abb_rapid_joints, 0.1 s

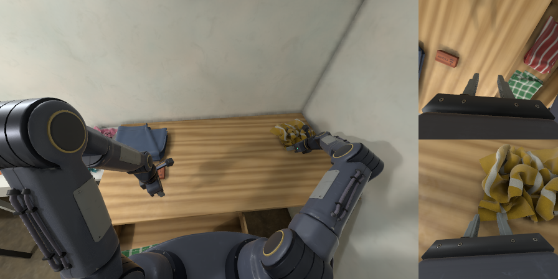R joints 47 65 8 47 13 41 -78, 614 -558 823, 50 18 -85, 33 -94 0, 38. L joints -29 33 -30 125 2 23 -69, 380 171 925, 3 -8 -100, -94 -35 0, 42. Torso joints 584. Base. Head -6 49. Camera 67 -9 1596, 65 -6 -76, -10 -100 0
T_ROB_R: MoveAbsJ [46.9,65.2,8.2,47.2,13.0,41.1,-78.0], vmax, fine, tool0;
T_ROB_R: g_MoveTo 38.3;
T_ROB_L: MoveAbsJ [-28.5,33.4,-30.4,125.3,1.8,23.2,-69.0], vmax, fine, tool0;
T_ROB_L: g_MoveTo 42.2;
Set_torso [584.1];
Set_base [0.0,0.0,0.0];
Set_head [-5.6,48.8];

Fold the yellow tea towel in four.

T_ROB_R: MoveAbsJ [46.5,66.2,8.1,46.2,13.0,41.1,-77.8], vmax, fine, tool0;
